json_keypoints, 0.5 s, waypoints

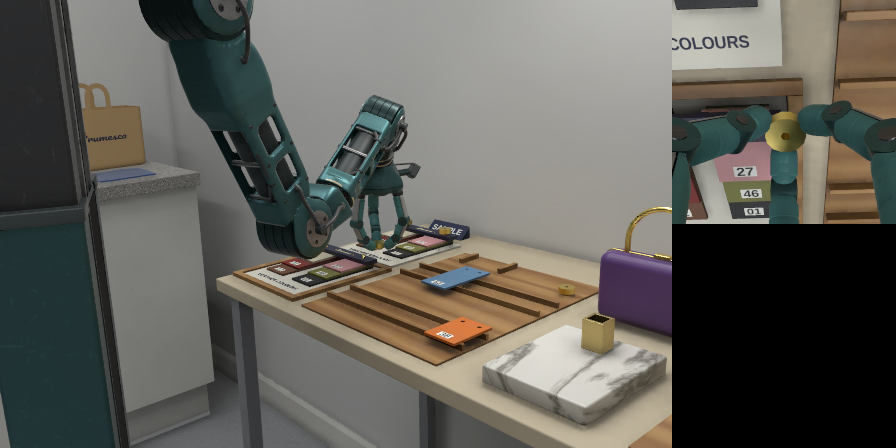R 399 288 861, 0 0 -100, -18 -98 0, 20, tips 0 -18 152, 16 9 152, -15 9 152. Base. Camera 4 -830 1193, 26 93 -24, 96 -28 -4
{"arm": {"points": [398.4, 287.7, 980.7, 402.4, 307.3, 860.7, 395.4, 268.0, 860.7], "thumb": [0.0, -18.1, 152.2], "index": [16.4, 9.5, 152.2], "middle": [-15.3, 8.9, 152.1]}, "base": [0.0, 0.0, 0.000]}

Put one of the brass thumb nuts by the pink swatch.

{"arm": {"points": [375.9, 305.9, 978.0, 376.8, 318.3, 858.0, 373.5, 293.6, 858.0], "thumb": [0.0, -9.9, 148.7], "index": [6.4, 4.0, 147.3], "middle": [-4.3, 2.4, 146.7]}, "base": [0.1, 0.0, 0.000]}
